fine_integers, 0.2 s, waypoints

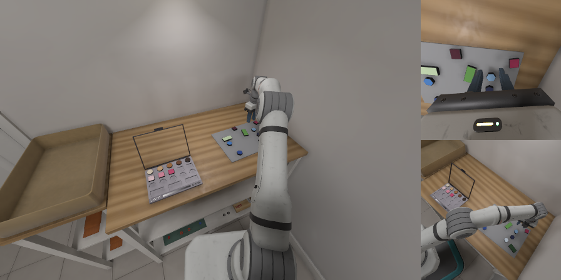R 736 -179 868, 0 1 -100, 52 -85 -1, 36. Base. Camera 6 142 1408, 72 -7 -69, -9 -100 0
73604,-17896,86816,-30118,-8490,-79,3610,0,0,0

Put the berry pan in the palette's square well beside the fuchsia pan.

77113,-23252,84616,-30157,-8735,-154,3610,-19,2,12
